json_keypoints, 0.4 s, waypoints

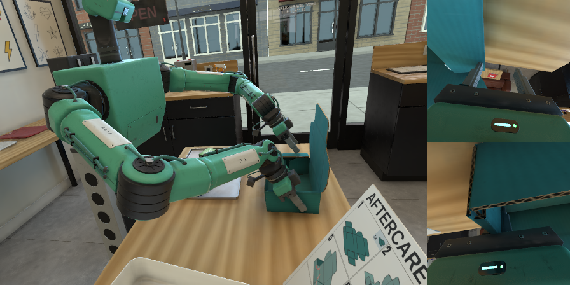R 699 -87 27, 55 6 -83, -11 99 0, 9. L 667 205 95, 57 6 -82, -12 99 0, 68. Base. Camera 699 -760 525, -34 86 -38, 94 32 -11
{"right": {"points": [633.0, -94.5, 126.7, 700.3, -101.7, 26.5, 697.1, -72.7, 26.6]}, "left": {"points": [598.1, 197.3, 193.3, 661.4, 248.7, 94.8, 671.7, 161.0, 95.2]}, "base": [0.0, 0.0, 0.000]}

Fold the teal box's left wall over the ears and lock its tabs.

{"right": {"points": [631.8, -96.3, 118.1, 702.1, -102.0, 20.1, 699.2, -75.7, 20.1]}, "left": {"points": [606.0, 132.7, 161.2, 669.7, 177.4, 62.8, 678.1, 104.5, 62.5]}}
